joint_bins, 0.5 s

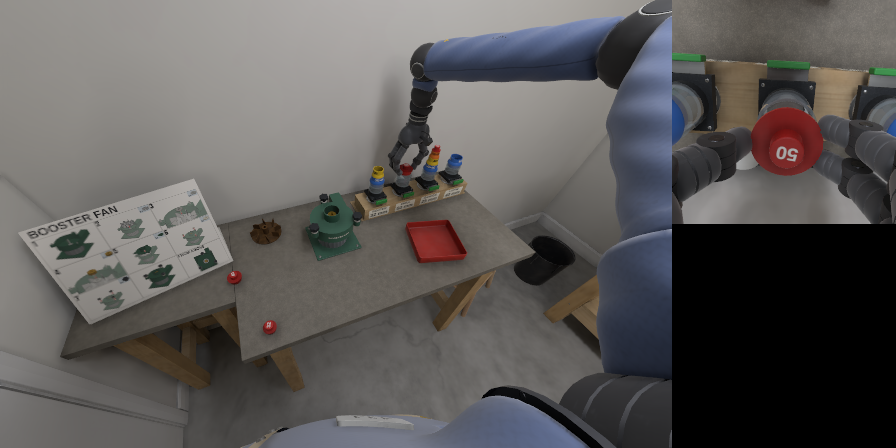R joints 108 39 -122 76 -73 18 24, 909 -415 982, 1 1 -100, -20 98 0, 47, tips 0 -35 176, 15 35 178, -15 34 178. Torso joints 719. Base. Camera 137 -20 1535, 68 -11 -73, -16 -99 0

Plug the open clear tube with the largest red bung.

125 129 128 129 130 126 129 55 128 128 128 128 128 128 128 128 128 128 128 128 128
